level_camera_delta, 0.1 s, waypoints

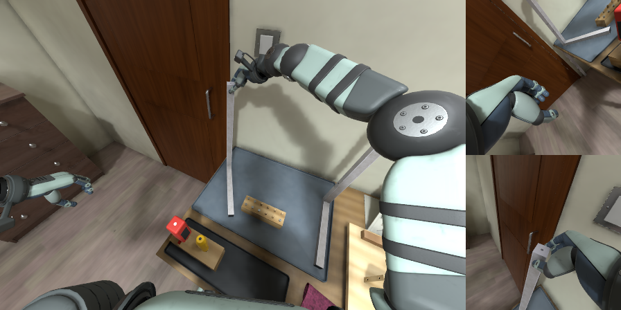R -6 248 535, -61 79 8, -1 -11 99, 8, tips 12 28 103, 12 60 104, 5 38 53, -8 36 47. L -437 413 209, 0 100 2, -43 2 -90, 30, tips 12 -18 105, 18 -61 106, 3 -60 106, -10 -62 103. Base. Head 6 48. Camera 700, 0 74 67, 100 0 0

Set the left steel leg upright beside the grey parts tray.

R500500501502500500492t502536479i511448461m500500500r500500500 L500500500501500499499t500500500m500500500r500499500 B500500500
